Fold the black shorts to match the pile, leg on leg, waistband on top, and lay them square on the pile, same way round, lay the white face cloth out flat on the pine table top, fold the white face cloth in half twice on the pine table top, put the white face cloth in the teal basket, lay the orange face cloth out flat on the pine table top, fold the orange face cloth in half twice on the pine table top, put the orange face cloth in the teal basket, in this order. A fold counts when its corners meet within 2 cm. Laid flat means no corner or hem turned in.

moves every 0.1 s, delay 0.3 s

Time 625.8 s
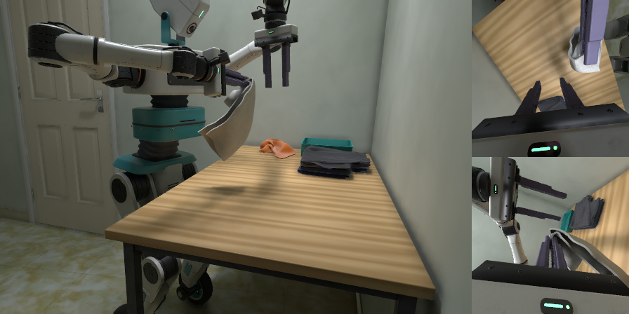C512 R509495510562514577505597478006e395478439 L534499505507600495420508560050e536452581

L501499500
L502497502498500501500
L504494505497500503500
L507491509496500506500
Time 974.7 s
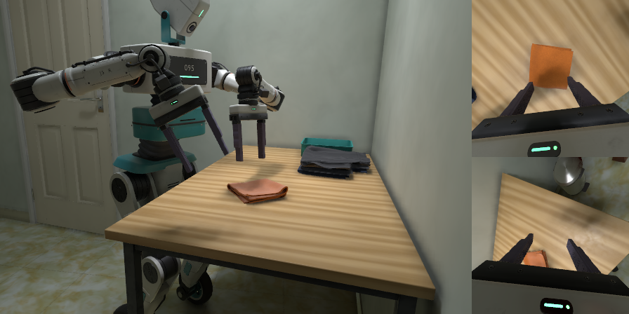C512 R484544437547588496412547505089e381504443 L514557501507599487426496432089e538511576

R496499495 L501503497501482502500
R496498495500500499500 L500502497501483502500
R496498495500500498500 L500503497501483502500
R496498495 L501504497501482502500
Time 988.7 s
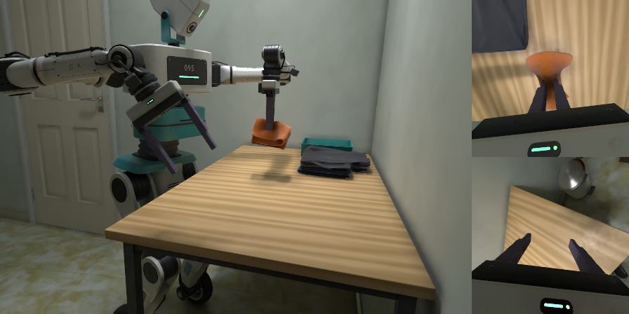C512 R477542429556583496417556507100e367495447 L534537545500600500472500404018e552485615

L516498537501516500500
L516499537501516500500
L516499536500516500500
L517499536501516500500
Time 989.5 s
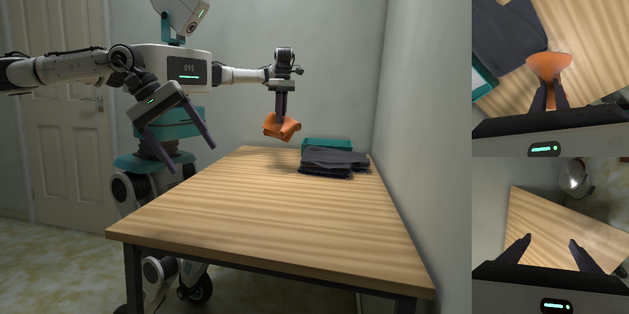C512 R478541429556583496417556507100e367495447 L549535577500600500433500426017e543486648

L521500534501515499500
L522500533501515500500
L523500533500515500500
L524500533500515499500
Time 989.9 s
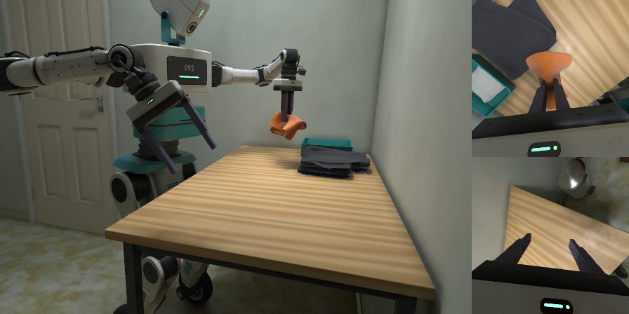C512 R477541429556583496417556507100e367495447 L558535592500600499419500442017e535486661

L524500532501515499500
L525500532501515499500
L525500532500515499500
L525500531500515500500
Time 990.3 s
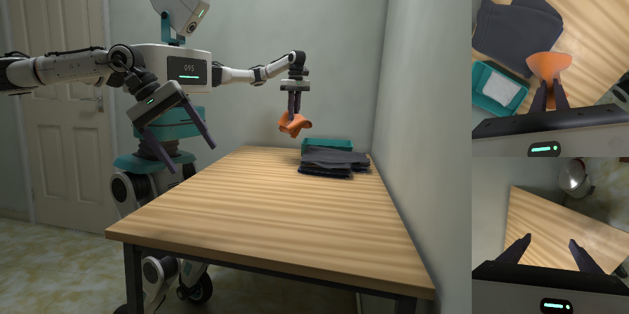C512 R477541429556583496417556507100e367495447 L568535607500600499408499460017e529486668

L526501531501515499500
L526501530501515499500
L526500530500515499500
L527500530500515499500
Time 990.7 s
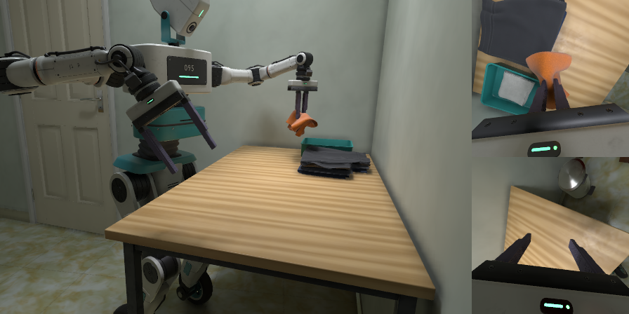C512 R477541429556583496417556507100e367495447 L579535620499600499402499480017e526486670

L527501530501515499500
L527502530501515499500
L527504529501514499500
L528508527501513499500
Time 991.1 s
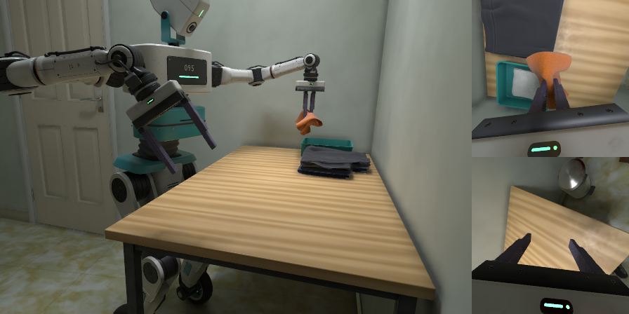C512 R477541429556583496417556507100e367495447 L591536634499600499400499501017e527486670

L527513525501512499500
L521521518501511499500
L513528511501509499500
L507531505500506499500
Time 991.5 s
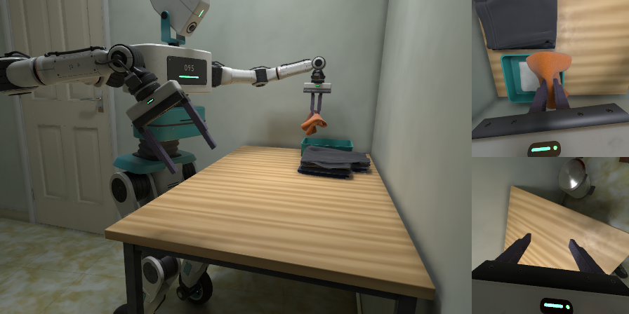C512 R477541429556583496417556507100e367495447 L603538646499600500402499520017e531487665

L503529501e498502503
L500522499
L500514499
L500507500
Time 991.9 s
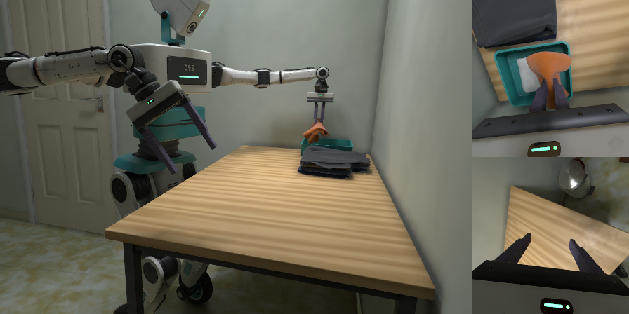C512 R477541429556583496417556507100e367495447 L608550651499600500405500530017e534489662

L500502500
hold
hold
hold
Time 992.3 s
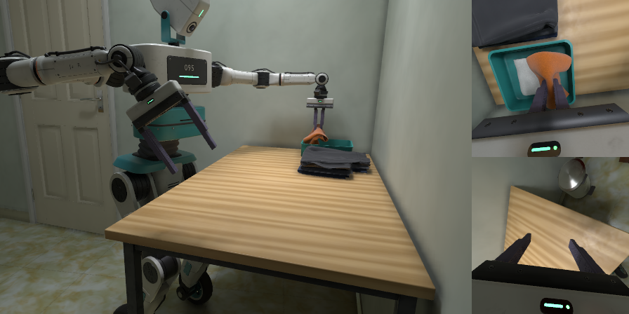C512 R478541429556583496417556507100e367495447 L608556650500600500405500530017e534490662

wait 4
L502500499
L504501498
L507501497
L509502497500501499500
L509503497
L510504497500501499500
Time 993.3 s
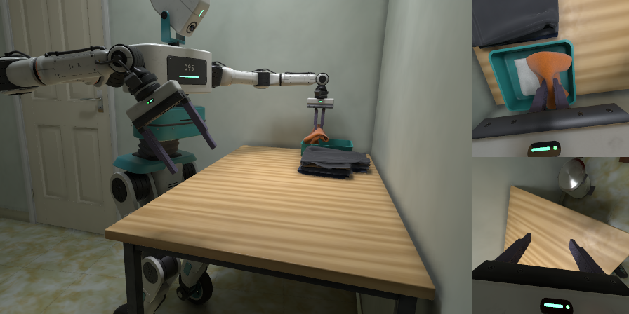C512 R477541429556583496417556507100e367495447 L608556650500600500405500530017e534490662

L510504497500501498500
L510504497
L509505498500501498500
L509506497
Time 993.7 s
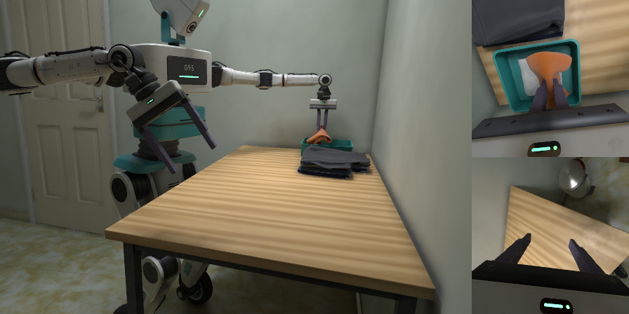C512 R477541429556583496417556507100e367495447 L612557649501600499405501530017e537491658

L509508498500501498500
L509508498
L508507498499501498500
L508507497499500497500
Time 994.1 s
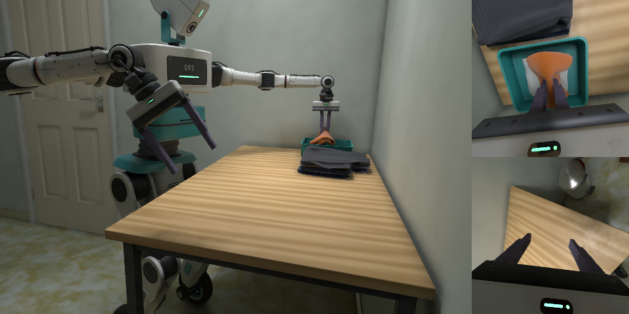C512 R477541429556583496417556507100e367495447 L616560647503600499405503530017e540492654

L508508497499500497500
L508508497500501497500
L509507498500501497500
L508506498499500497500
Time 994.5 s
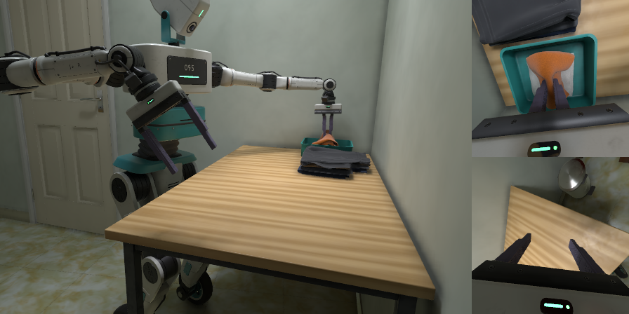C512 R478541429556583496417556507100e367495447 L620563646505600498405506530017e541493651

L506505498
L504504499500500498500
hold
hold
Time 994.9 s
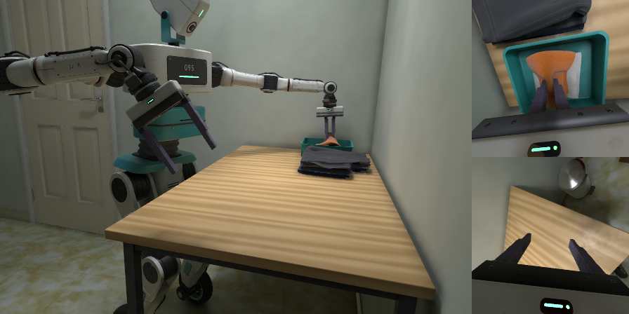C512 R477541429556583496417556507100e367495447 L623566645509600497405509530017e542495649

hold
hold
L500501500
L500503500
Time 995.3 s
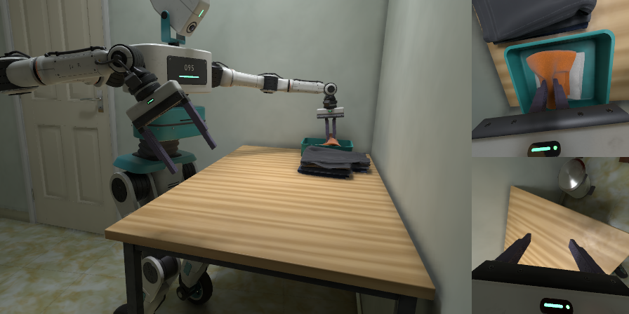C512 R477541429556583496417556507100e367495447 L624567645510599497405510530017e543495649

L500505501500500501500
L500507501
L500508500
L500507500500501500500
L500507500500501501500
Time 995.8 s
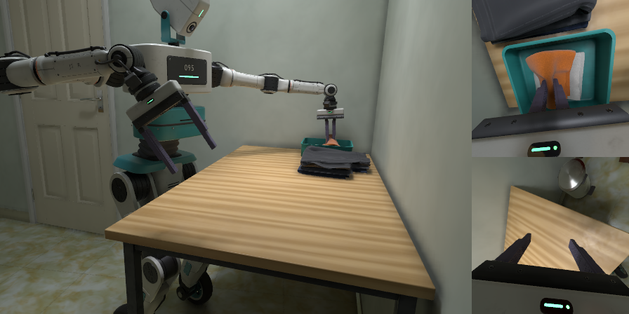C512 R477541429556583496417556507100e367495447 L624569645509600497405509530017e543496648

L500507500
L500507500501500501500
L500506501
hold
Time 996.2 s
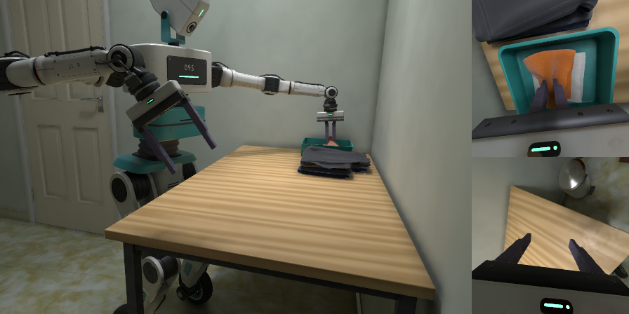C512 R477541429556583496417556507100e367495447 L624572645508600497405508531017e544497645

hold
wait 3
L500503502500500501510
L500502502500500501512
hold
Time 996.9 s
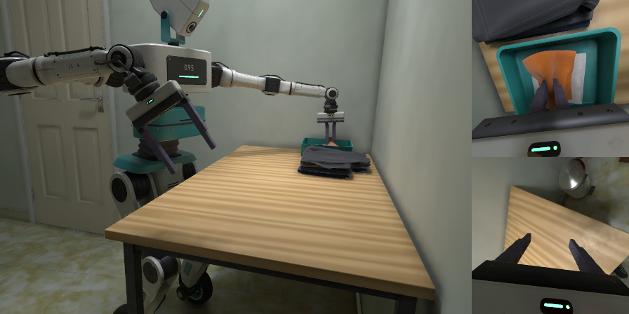C512 R477541429556583496417556507100e367495447 L624573645507600498405508530017e545497643

hold
L499502501501500500497
hold
hold
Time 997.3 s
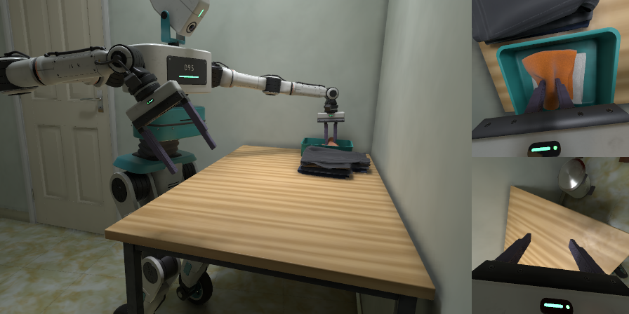C512 R477541429556583496417556507100e367495447 L624573645506600497405507530029e545497642

hold
L500501501
L500501501500500500508
hold
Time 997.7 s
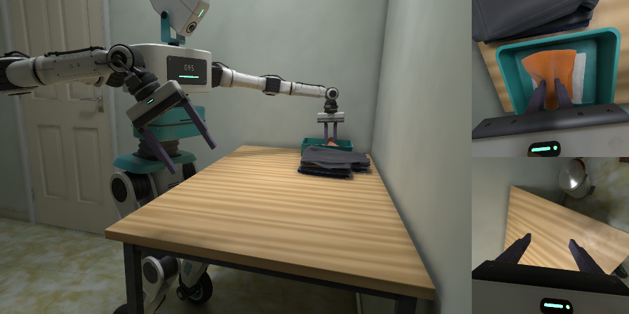C512 R477541429556583496417556507100e367495447 L624573645507600498405507530026e545497643

hold
hold
hold
hold
hold
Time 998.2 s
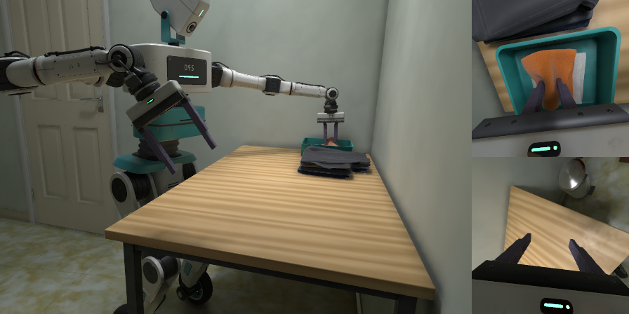C512 R477541429556583496417556507100e367495447 L624573645507600498405507530034e545497643

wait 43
L500501500500500500505
hold
L499501501
hold
L500501500500500500507
hold
L500500500500500500506
L499500500
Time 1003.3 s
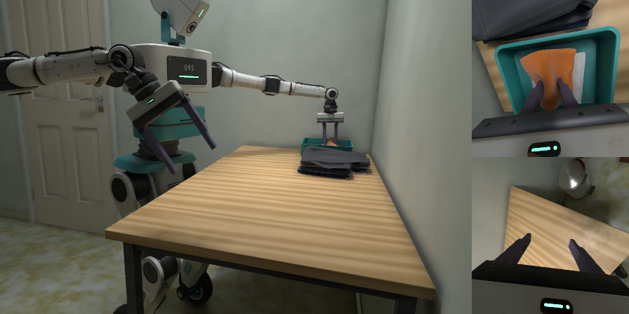C512 R477541429556583496417556507100e367495447 L624573645507600498405507530039e545497644

L499500500500500501500
hold
hold
hold
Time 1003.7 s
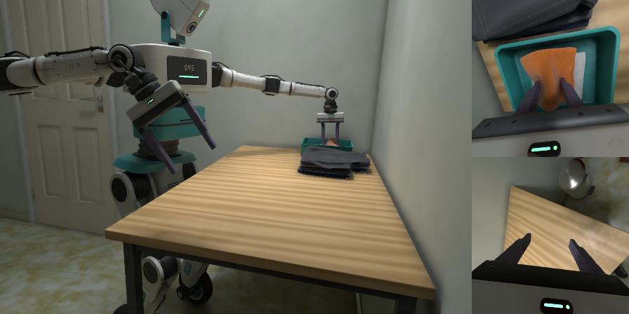C512 R477541429556583496417556507100e367495447 L624573645507600498405507530052e544497644

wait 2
L499501500500500500504
L498502501500500500512
hold
L499502500500500501520
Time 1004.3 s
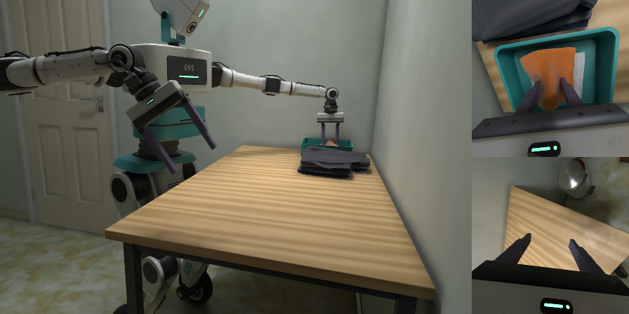C512 R477541429556583496417556507100e367495447 L623573645506600498405506530052e545497643

L499501500
L499501500500500500508
L498500501500500500500
L498500501500500501506
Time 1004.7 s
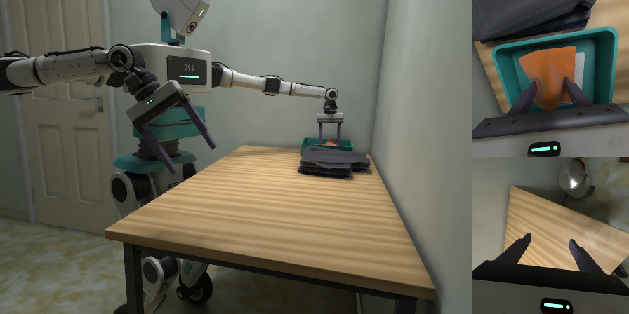C512 R477541429556583496417556507100e367495447 L623574645505600498405505530072e545498643

hold
L499501500
hold
L499500500
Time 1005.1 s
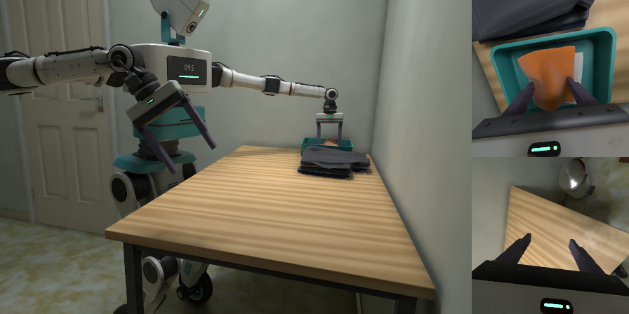C512 R477541429556583496417556507100e367495447 L622574646504600498405505531086e545498644

L499500500501500500500
hold
hold
L500497500
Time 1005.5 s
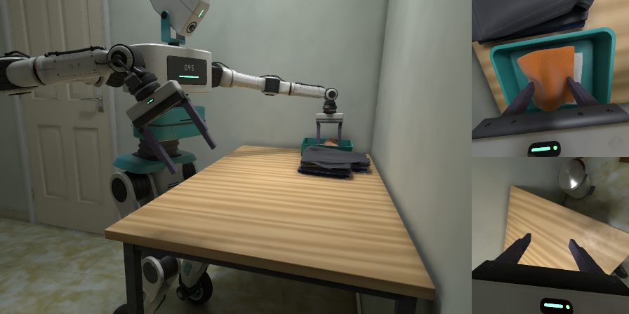C512 R477541429556583496417556507100e367495447 L622574646504600498405505530086e544498644

L500494500
L500490500
L500488500500500500497
L500487500
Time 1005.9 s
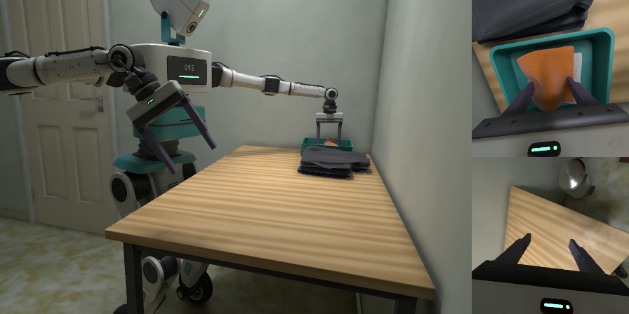C512 R478541429556583496417556507100e367495447 L622573646504600499405504531086e544497645

L499487500500500500496
L498486501
L498487503499500500497
L498488504
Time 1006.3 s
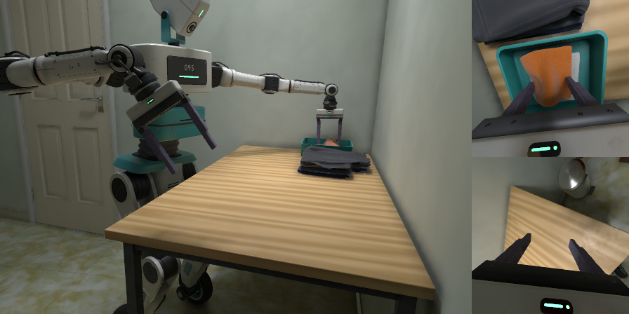C512 R477541429556583496417556507100e367495447 L622568646504600499405504531086e544496646

L497488505500500500497
L496488506e494492510
L496490506
L497492505
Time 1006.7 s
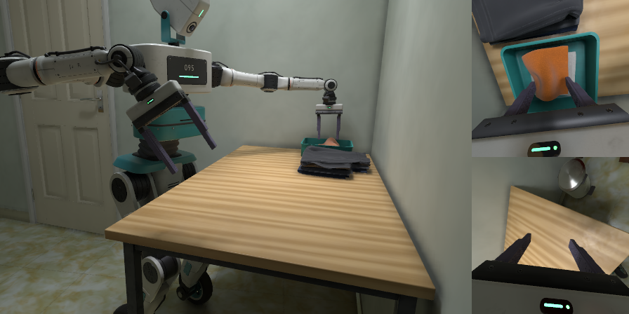C512 R478541429556583496417556507100e367495447 L621562647504600498405505531076e543494649

L498494504
hold
L500499501
L500500500
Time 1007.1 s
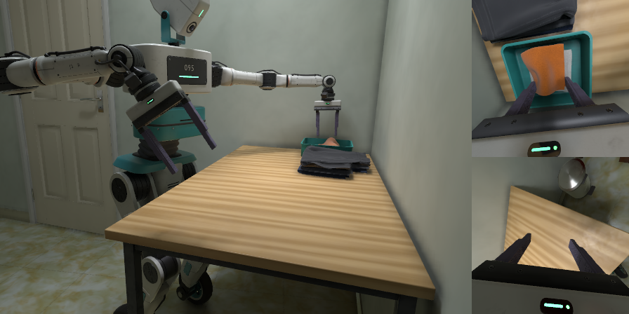C512 R477541429556583496417556507100e367495447 L619558650505600499405505530076e541491652

hold
L500500501500500499469
L498500503501500497500
L496501505501500496460
L495501507501500495460
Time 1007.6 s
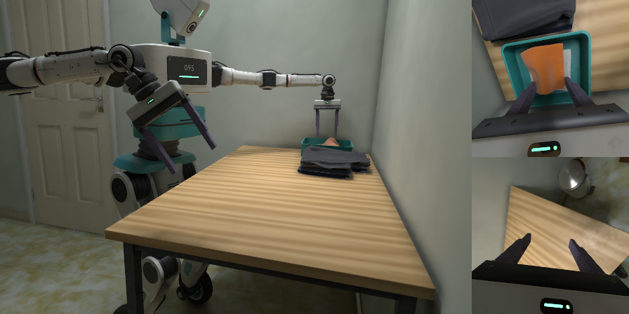C512 R477541429556583496417556507100e367495447 L619558650505600499405505531076e541491652

L495501508502500495460
L494500508502500494475
L494500507502500494500
L495500507502501495500
